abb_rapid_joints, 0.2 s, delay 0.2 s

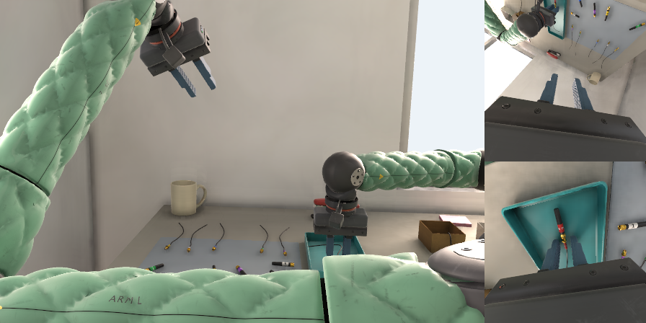R joints 85 50 -83 133 -95 98 -52, 566 -155 797, 7 -7 -100, 71 71 0, 22. L joints 79 42 -33 113 -75 91 -151, 668 144 1183, 20 -70 -68, 73 57 -37, 30. Torso joints 447. Camera -58 665 1202, 75 -64 -18, -65 -76 1
T_ROB_R: MoveAbsJ [85.3,49.6,-83.2,133.2,-95.1,97.8,-52.3], vmax, fine, tool0;
T_ROB_R: g_MoveTo 21.6;
T_ROB_L: MoveAbsJ [79.3,42.0,-33.2,112.6,-75.3,91.2,-150.8], vmax, fine, tool0;
T_ROB_L: g_MoveTo 29.9;
Set_torso [447.3];

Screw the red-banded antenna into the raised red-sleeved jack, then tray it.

T_ROB_R: MoveAbsJ [85.5,50.0,-82.5,133.3,-94.4,97.2,-52.5], vmax, fine, tool0;
T_ROB_R: g_MoveTo 29.9;
